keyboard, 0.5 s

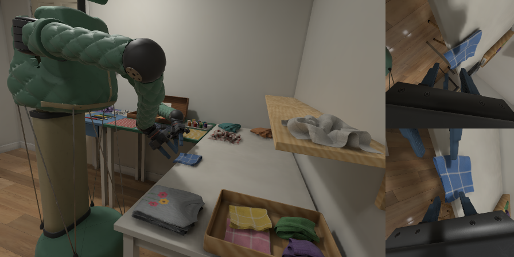R -76 401 988, 71 70 -8, 66 -70 -28, 45. L -48 390 1082, 16 65 -74, 44 -72 -54, 50. Base. Camera 1213, 2 25 97, 100 -8 0

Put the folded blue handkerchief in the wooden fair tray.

R> d7 f23 s1 z5 L> d4 f30 s13 q1 z6
